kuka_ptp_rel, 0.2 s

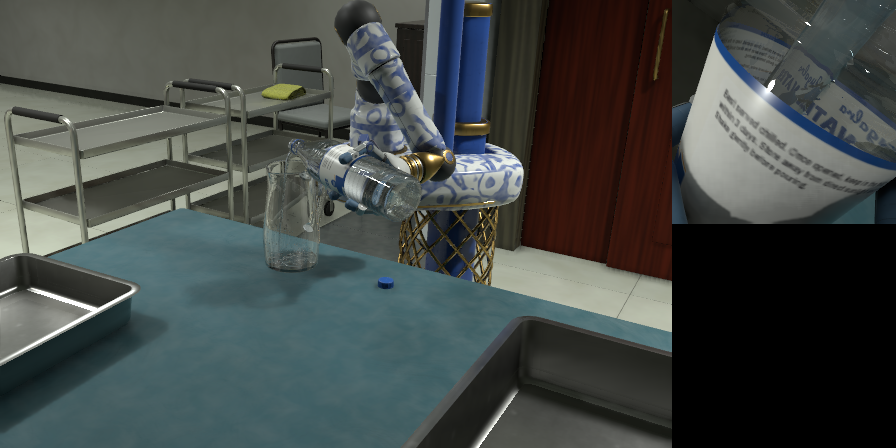R joints -60 57 37 111 46 -102 141, 278 543 221, 88 47 -1, 4 -9 -100, 60, tips 0 -51 145, 20 24 141, -22 25 141. Torso joints 515. Camera 560 1709 587, -21 -92 -34, -98 22 2

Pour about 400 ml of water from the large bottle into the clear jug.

PTP_REL {A1 0.15, A2 -0.04, A3 0.19, A4 -0.13, A5 -0.01, A6 0.22, A7 0.23}
GRIP(45.5)
